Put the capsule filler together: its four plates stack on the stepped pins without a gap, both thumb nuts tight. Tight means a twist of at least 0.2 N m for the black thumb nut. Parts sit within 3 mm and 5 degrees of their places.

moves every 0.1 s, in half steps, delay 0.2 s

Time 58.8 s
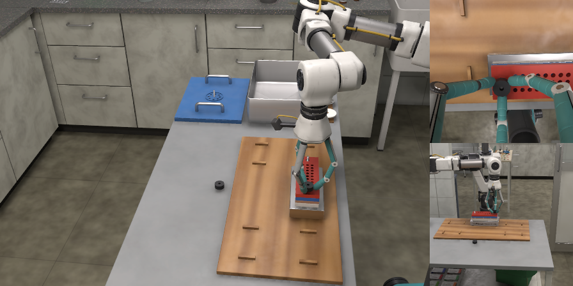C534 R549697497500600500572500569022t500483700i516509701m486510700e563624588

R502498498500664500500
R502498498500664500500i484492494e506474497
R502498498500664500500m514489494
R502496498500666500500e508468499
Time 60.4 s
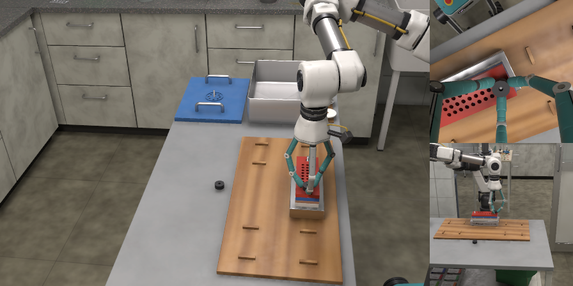C534 R549697497500600500406500467020t500483698i514508699m486508699e568606585

R504498497500666500500
R504498497500658500500
R504498497500616500500
hold
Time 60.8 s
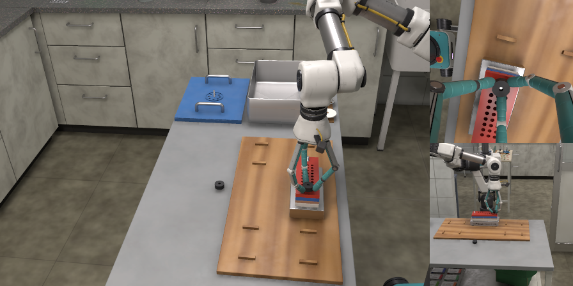C534 R549697497500600500410500543020t500483698i514508699m486508699e570599583

R504498497500528500500
hold
hold
Ri484492494m514487494
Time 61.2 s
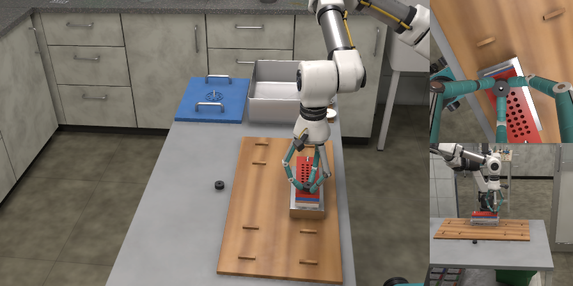C534 R549697497500600500451500587020t500483698i514508699m486508699e571596581

Rt500508498i488494496m510490496
R504496497t500503499i496498499m504497499
R504496497500492500500t500499500i501500500m500501500
R504496497500450500500t500499500i501500500m499501500e495514507
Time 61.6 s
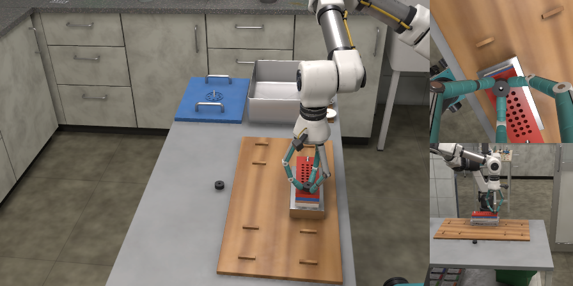C534 R549697497500600500452500588020t500483698i514508699m486508699e571596581

R502498498500402500500t500498500i501500500m498500500
R502498498500364500500t500498500i501500500m498501500e487536517
R502500498500346500500t500498500
R502498498500338500500i502501500m498501500e485544519
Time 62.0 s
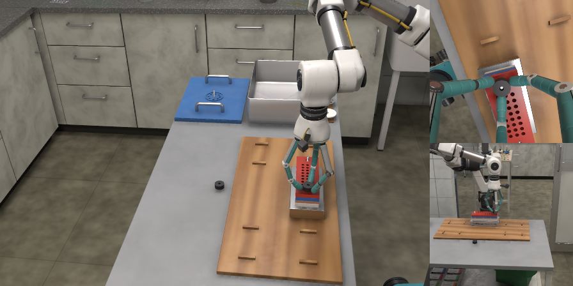C534 R549697497500600500435500576025t500481699i517510699m484509699e571597582

R502500498500336500500m498501500
R500498498500336500500t500499501i502501500e488538514
R502500500500336500500t500498501i501501500
R502498498500336500500m499500500
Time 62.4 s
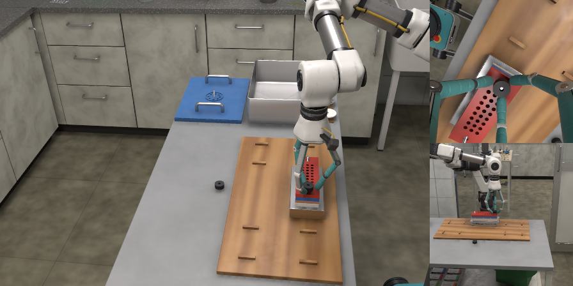C534 R549697497500600500400500501029t500479699i519510699m482511699e568604584

R502498500500336500500e490538510
R502498498500336500500
R502498498500334500500e494530509
R504498497500334500500
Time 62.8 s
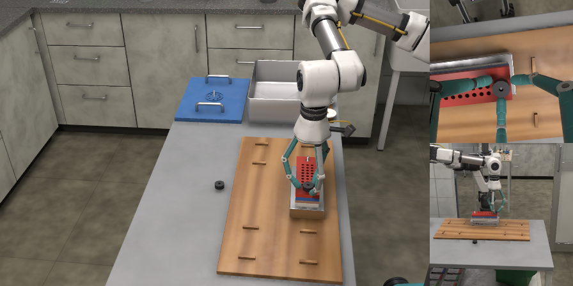C534 R549697497500600500437500422032t500477700i520511700m480511699e566610586

R502498498500334500500
R502500498500336500500e493532505
R502498498500336502500
R502498498500336502500
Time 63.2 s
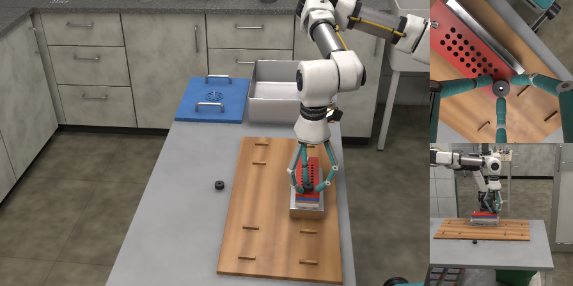C534 R549697497500600500522500402032t500477700i520511700m480511699e565615587

R504498499500336502500e495530505
R504498499500336500500
R502498498500334500500e497522505
R502498498500334500500
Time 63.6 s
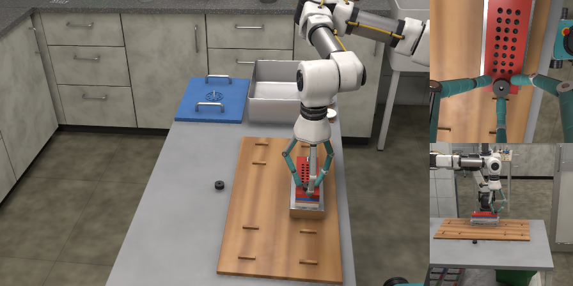C534 R549697497500600500590500456032t500477700i520511700m480511699e564619588

R502498498500334500500
R502498498500336502500e496526503
R502500498500344500500
R502498498500386502500
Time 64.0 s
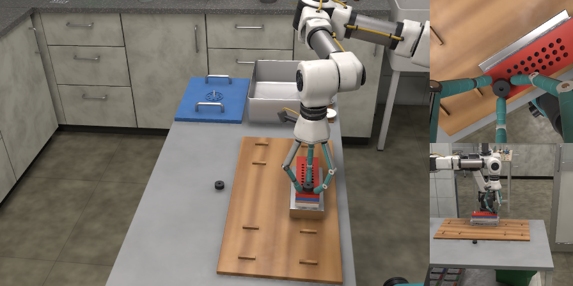C534 R549697497500600500590500543032t500477700i520511700m480511699e563623588

R502498498500432500500
hold
R502498500500490500500
hold
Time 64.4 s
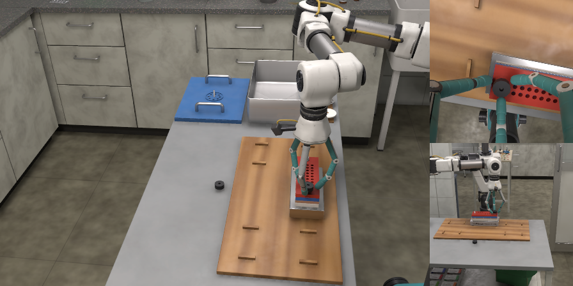C534 R549697497500600500543500590032t500477700i520511700m480511699e563626588

hold
Rt500503500i497499500m502499500
R504498497500510500500t500509500i493496500m507496500
R504498497500550500500t500512500i490494500m510494500e502490502
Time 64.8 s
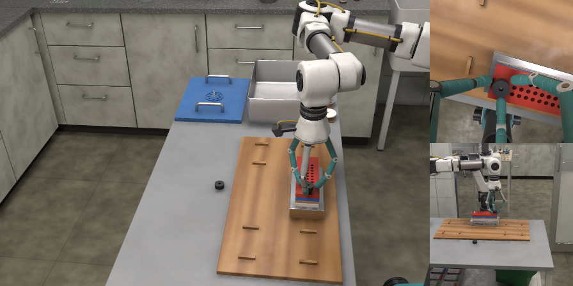C534 R549697497500600500539500592032t500478700i519511700m480511699e563627588

R504498497500598500500t500502500i499499500m502499500
R502498498502636500500t500505497i493497497m506496497
R502500498502654500500t500510495i486493494m512492494e504476499
R502498498502660500500t500514494i482492492m515490493
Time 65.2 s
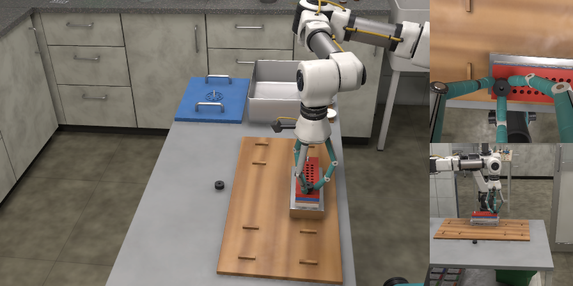C534 R549697497500600499557500582023t500483701i516509701m485510701e563625588

R502498500500664502500i483492493
R502498500500664502500t500512496e506474501
R502496500500664502500
R504496499500664500500
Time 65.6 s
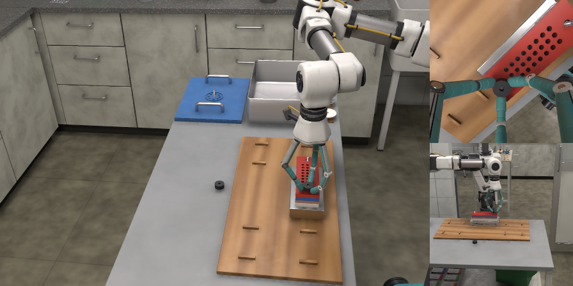C534 R549698497500600500600500500020t500484698i515508699m486508699e563622587

R504496499500666500500e507476503
R504496497500666500500
R504496497500666500500
R504498497500664500500
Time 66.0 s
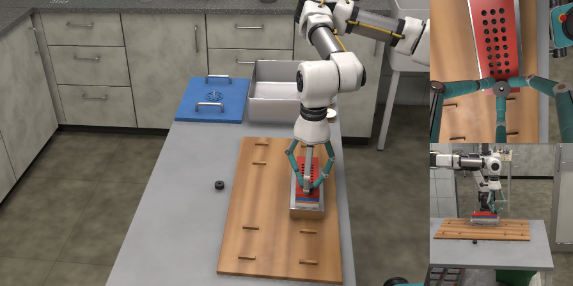C534 R549698497500600500563500422020t500484698i514509699m485508699e564618587

R504498497500664500500e509464494
R504496497500664500500
R504496497500666500500
R504496497500666500500e511464496
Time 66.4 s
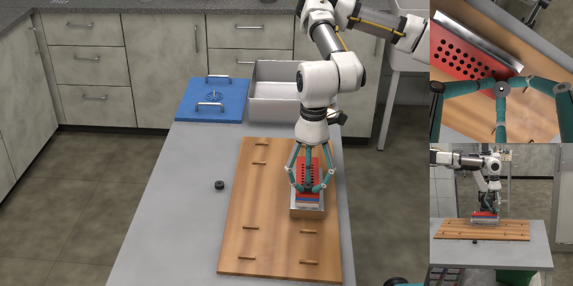C534 R549698497500600500478500402020t500484698i514509699m485508699e565614587

R502496498500666500500i484490494m516492494
R502496498500664500500
R502498498500664500500e512462490
R502496498500664502500
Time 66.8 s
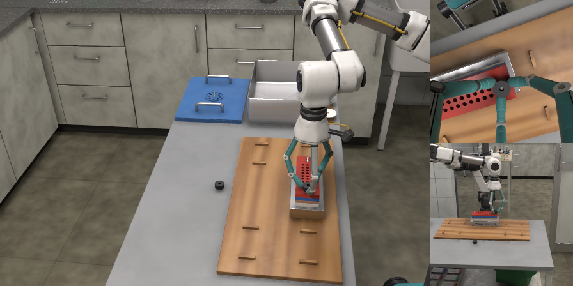C534 R549698497500600500410500456020t500484698i515508699m485508699e567607585

R502496498500666502500
R502498498500666502500e516458487
R502496498500658500500
R502496498500616500500
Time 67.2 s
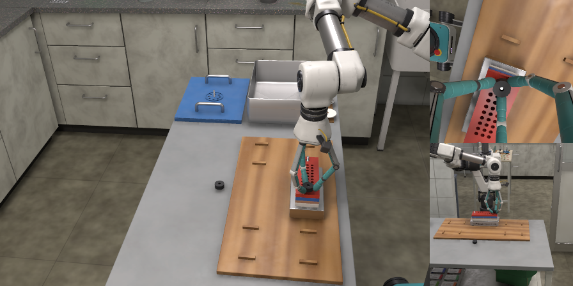C534 R549698497500600500410500543020t500484698i515508699m486508699e569601584

hold
Rt500509497i485493494m512493495
Rt500507498i488494495m509494496
hold
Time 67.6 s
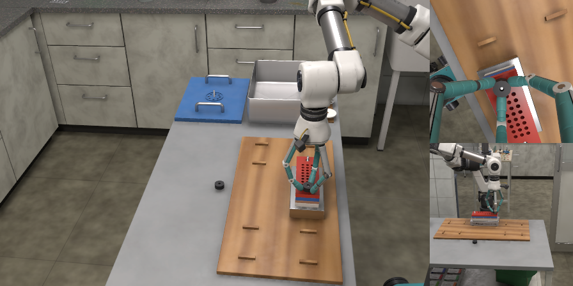C534 R549698497500600500450500586020t500484698i515508699m486508699e571596582

Ri488494496
Rt500506499i491495497m508496498
R502496498t500502499i497498499m503499499
R502496498500492500500t500499500i501500500m499500500
R502496498500452500500i501501500m499501500
R502498498500404500500t500498500i501501500m499501500e490528514
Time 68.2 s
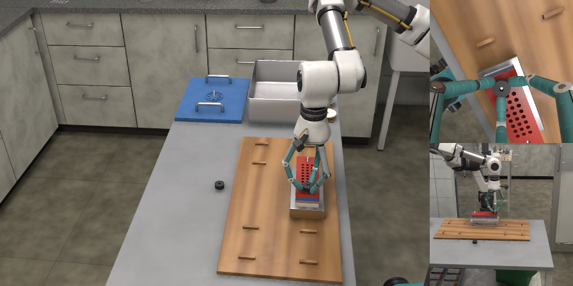C534 R549698497500600500451500587022t500483699i515508699m485509699e571596582

R502498498500364500500t500498500i502501500m499501500
R502500498500346500500m499501500
R502498500500338500500t500499500i502501500e487540517
R502500500500336500500t500498500m498501500
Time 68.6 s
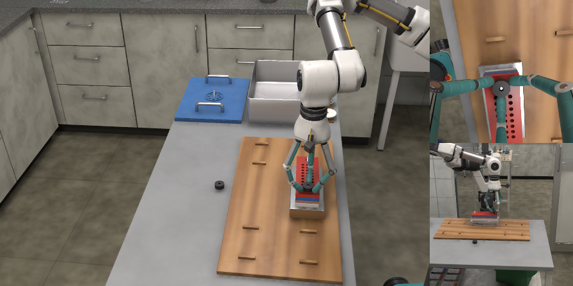C534 R549697497500600500421500562026t500480699i517510699m483510699e570599583

R504498497500336500500i501501500
R504500497500336500500t500498500e488540510
R502498498500336500500
R502498498500336500500
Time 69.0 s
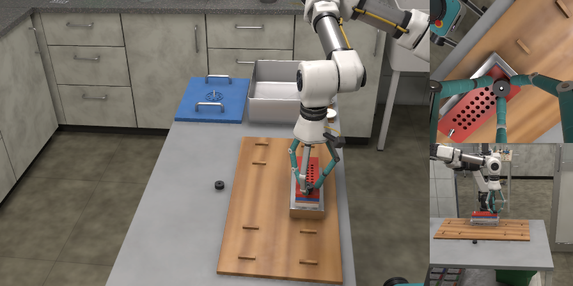C534 R549697497500600500402500478031t500478699i519511699m481511699e568605585

R502498500500336500500e489538508
R502498498500336500500
R502498498500334502500e493530507
R504498497500334502500
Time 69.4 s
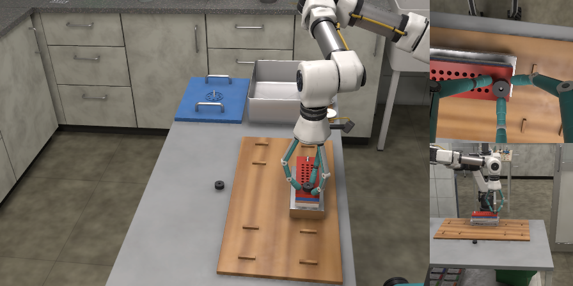C534 R549697497500600500456500410032t500477699i519511699m481511699e566612587

R502498498500334502500e494526503
R502498498502336500500
R504498497502336500500i501500500
R504498497502336500500e495528505
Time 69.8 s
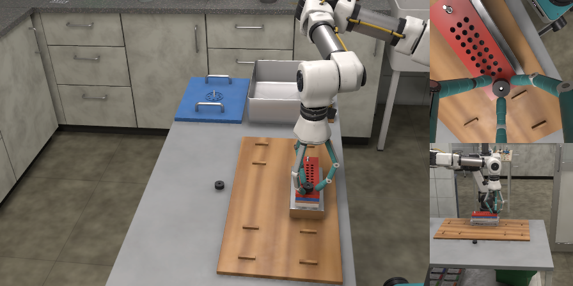C534 R549697497500600500543500410032t500477699i519511699m481511699e565616587

R502500498500336500500
R502498500500336500500
R502500500500334500500e497524507
R502498500500334500500
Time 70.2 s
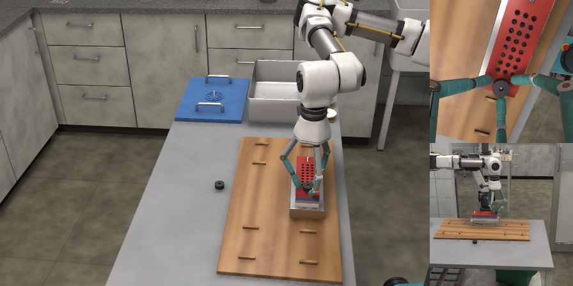C534 R549697497500600500597500477033t500477699i520511699m481511699e564620587

R502498498500334500500
R504498497500344500500e497524505
R502498498500386500500
R502498498500434500500
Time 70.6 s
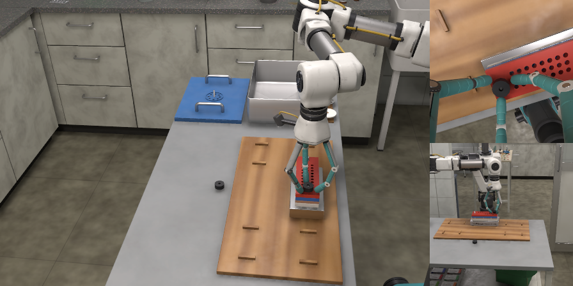C534 R549698497500600500579500562033t500477699i520511699m481511699e563624588

hold
hold
hold
hold
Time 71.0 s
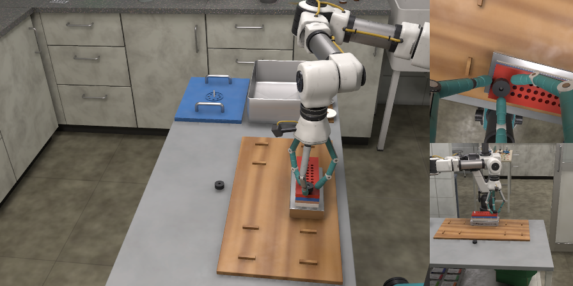C534 R549697497500600500540500592033t500477699i520511699m481511699e563626588

Rt500501500i498499500m502499500
R502498498500508500500t500507500i493496500m507496500
R502498498500550500500t500511500i490495500m510495500
R502498498500598500500t500511500i490495500m509495500e503490504
R502498498500636502500t500501499i496498498m503497498
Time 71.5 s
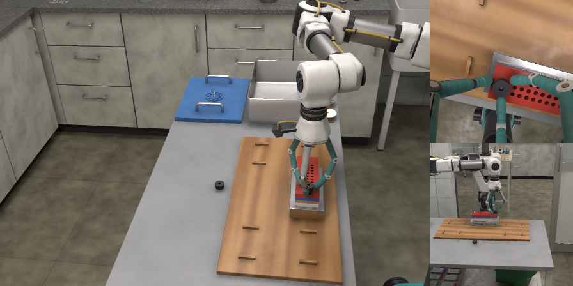C534 R549697497500600500540500592027t500480699i518510699m483510699e563626588

R502500500500654500500t500506497i489495495m509492495e505480503
R502500500500660500500t500511495i483491492m516489492
R502498498500664500500i484493494m514490494e506472501
R502498498500664500500t500512496i483492494m516490494
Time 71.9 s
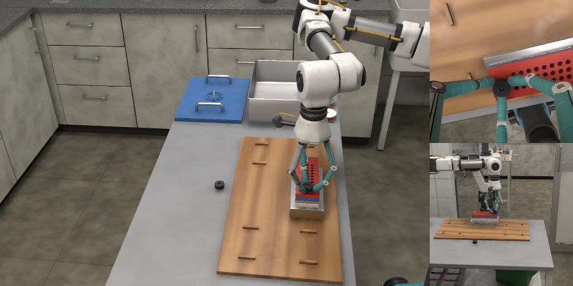C534 R549698497500600500585500553022t500482699i515508700m486509699e563624588

R504498497500664500500
R504498497500664500500m516489493e506476499
R502498498500666500500i482494493m515488493
R502498498502666500500
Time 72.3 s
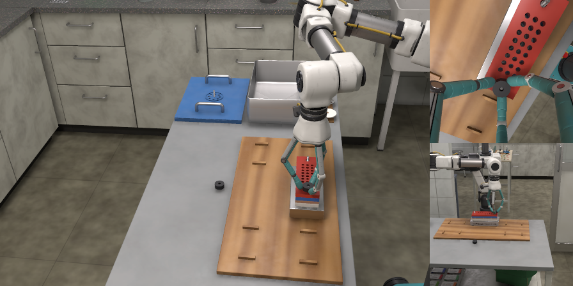C534 R549698497500600500594500467020t500483699i515507699m486509699e564620588

R502498498500666500500e508470497
R502498498500664500500
R502498498500664500500
R502498498500664500500e507472495
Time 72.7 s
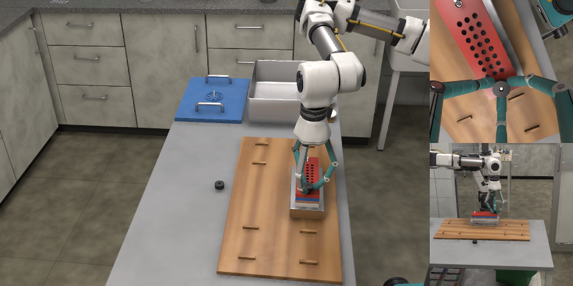C534 R549698497500600500533500406020t500483699i515507699m486508699e565616587

R502498498500666500500
R502498498500666500500e512464498
R502498498500666500500i483495494
R502498498500664500500
